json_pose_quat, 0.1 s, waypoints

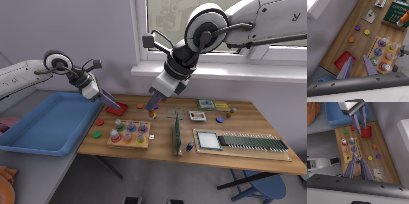R 412 24 221, 17 38 -91, 91 -42 0, 21. L 502 211 127, 23 -36 -91, -84 -54 0, 42. Base. Camera 152 4 490, 72 3 -70, 5 -100 0
{"right": {"position": [0.412, 0.024, 0.221], "rotation": [0.114, -0.822, -0.529, -0.179], "gripper": 0.021}, "left": {"position": [0.502, 0.211, 0.127], "rotation": [0.105, 0.855, -0.471, 0.190], "gripper": 0.042}, "base": [0.000, 0.000, 0.000]}

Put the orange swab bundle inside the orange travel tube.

{"right": {"position": [0.400, 0.051, 0.216], "rotation": [0.119, -0.817, -0.534, -0.181], "gripper": 0.018}, "left": {"position": [0.501, 0.211, 0.127], "rotation": [0.106, 0.856, -0.468, 0.194]}, "base": [0.000, 0.000, -0.001]}
